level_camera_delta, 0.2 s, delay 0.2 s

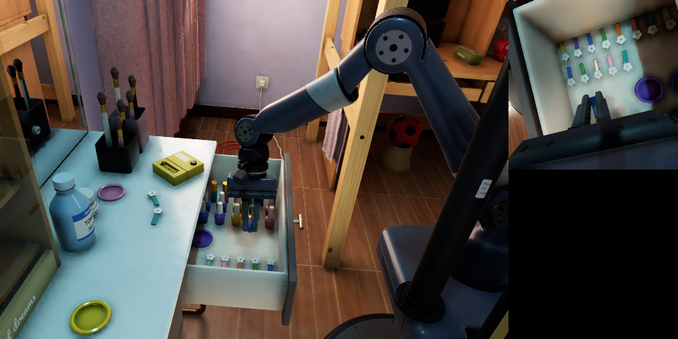R 32 615 693, 2 94 -34, -100 3 2, 12. Camera 687, 4 55 83, 100 -7 0

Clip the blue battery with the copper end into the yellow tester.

R500439500525448538488
